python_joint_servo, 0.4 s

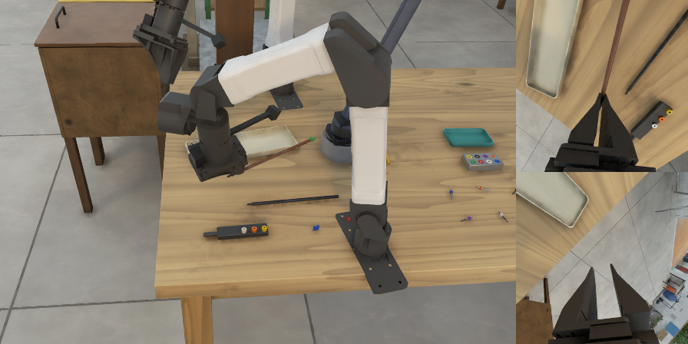R joints 20 0 99 51 81 56, 387 -114 174, 41 32 -85, 44 74 50, 28. L joints 28 11 108 60 73 42, 274 98 69, -12 -27 -96, -25 94 -23, 6. Camera 452 842 708, -21 -73 -64, -97 25 4
right.servo_j([0.347, 0.003, 1.725, 0.883, 1.407, 0.981])
right.gripper.move(0.028)
left.servo_j([0.491, 0.186, 1.892, 1.044, 1.274, 0.728])
left.gripper.move(0.006)

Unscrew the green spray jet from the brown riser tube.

right.servo_j([0.448, -0.095, 1.842, 0.713, 1.367, 1.243])
left.servo_j([0.123, 0.105, 1.995, 0.925, 0.936, 0.754])
left.gripper.move(0.000)
